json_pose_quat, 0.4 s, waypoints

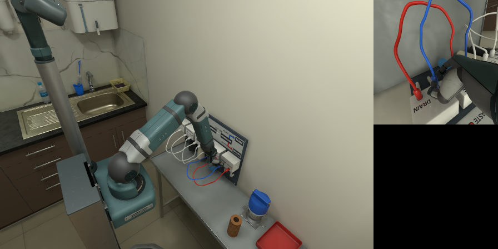R 626 41 979, 65 -47 -60, -11 72 -68, 3, tips 18 34 106, 18 58 108, 7 45 63. Base. Camera -49 -564 1933, 45 67 -59, 84 -55 3
{"arm": {"position": [0.626, 0.041, 0.979], "rotation": [0.305, -0.175, 0.877, -0.327], "gripper": 0.003, "thumb": [0.018, 0.034, 0.106], "index": [0.018, 0.058, 0.108], "middle": [0.007, 0.045, 0.063]}, "base": [0.000, 0.000, 0.000]}

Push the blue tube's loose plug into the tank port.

{"arm": {"position": [0.635, 0.042, 0.980], "rotation": [0.306, -0.175, 0.877, -0.326], "gripper": 0.000, "thumb": [0.020, 0.056, 0.092], "index": [0.023, 0.037, 0.093], "middle": [0.007, 0.045, 0.062]}}
